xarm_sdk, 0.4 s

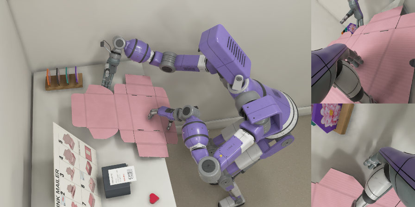R 685 -351 84, 42 86 -28, 15 -37 -92, 96, tips 15 -12 123, 21 106 124, 4 106 125, -13 107 122. L 461 -74 14, 31 -11 -94, -60 74 -29, 90, tips 15 6 124, 21 -99 125, 4 -99 126, -12 -100 122. Base. Camera 824 1065 1559, -18 -62 -76, -96 27 1
right.set_servo_cartesian([684.8, -351.4, 84.3, -107.1, -16.5, -21.2])
right.set_gripper_position(850)
right.move_thumb(15.0, -12.3, 123.0)
right.move_index(21.1, 105.9, 124.1)
right.move_middle(3.9, 106.3, 125.3)
right.move_ring(-12.5, 106.7, 121.6)
left.set_servo_cartesian([460.8, -73.8, 13.9, -163.0, 9.7, -138.0])
left.set_gripper_position(800)
left.move_thumb(14.8, 6.1, 124.3)
left.move_index(21.0, -99.3, 125.4)
left.move_middle(4.1, -99.1, 125.6)
left.move_ring(-12.4, -100.2, 121.6)
base.move(0.0, 0.0, 0.0)

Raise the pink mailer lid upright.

right.set_servo_cartesian([688.0, -348.0, 74.7, -106.5, -16.3, -22.0])
right.move_thumb(14.9, -11.9, 123.1)
right.move_index(21.1, 105.6, 124.3)
right.move_middle(3.9, 105.6, 125.6)
right.move_ring(-12.6, 106.7, 121.6)
left.set_servo_cartesian([461.0, -73.8, 12.8, -162.7, 10.1, -137.9])
left.set_gripper_position(794)
left.move_thumb(15.2, 5.4, 124.3)
left.move_index(21.0, -99.5, 125.3)
left.move_middle(4.1, -99.3, 125.6)
left.move_ring(-12.5, -100.6, 121.6)
base.move(0.1, 0.1, 0.0)
